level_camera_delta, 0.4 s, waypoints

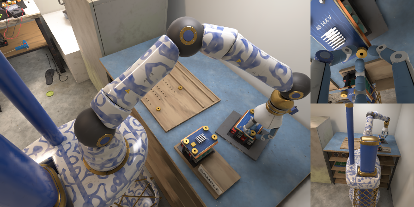R 379 629 359, -1 100 1, -30 0 -95, 22, tips 0 -19 147, 16 12 147, -17 4 145. Base. Camera 1597, 1 79 61, 100 -2 0

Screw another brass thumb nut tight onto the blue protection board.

R500500499501390499501t500500500i500500500m501500500 B500500500
